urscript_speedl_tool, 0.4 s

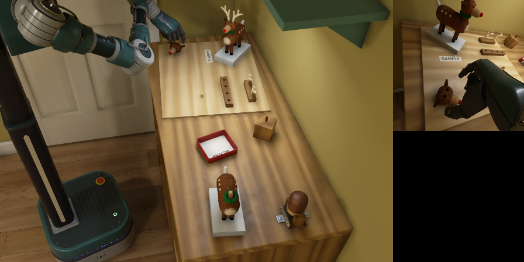R -93 945 1431, 12 97 22, 88 0 -47, 50, tips 15 2 125, 15 91 126, 6 43 74, -10 40 66, -21 39 59. Base. Camera 1028, 0 72 69, 100 0 0

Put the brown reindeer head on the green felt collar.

speedl(in_tool([-0.004, -0.004, 0.049, 0.00, 0.01, 0.00]), a=5)
rq_move(138)
set_thumb([-0.001, 0.008, 0.000])
set_index([0.000, -0.009, -0.001])
set_middle([0.000, 0.000, 0.000])
set_ring([0.000, 0.000, 0.000])
set_little([0.000, 0.000, 0.000])
set_base([0.000, 0.000, 0.000])
